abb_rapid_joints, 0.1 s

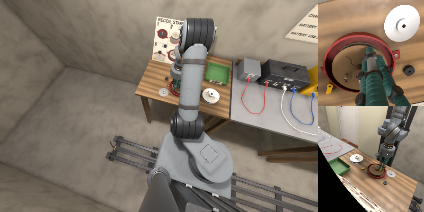R joints -54 40 39 110 -9 35 155, 499 216 848, 0 0 -100, -50 86 0, 15. Torso joints 749. Base. Camera -2 187 1561, 41 12 -90, 29 -96 0
MoveAbsJ [-54.5,40.1,39.3,110.0,-9.3,35.5,155.3], vmax, fine, tool0;
g_MoveTo 15.1;
Set_torso [748.9];
Set_base [0.0,0.0,0.0];

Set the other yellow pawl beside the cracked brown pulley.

MoveAbsJ [-53.6,39.3,35.5,110.2,-10.4,39.6,153.0], vmax, fine, tool0;
g_MoveTo 12.3;
Set_base [0.0,0.1,0.0];
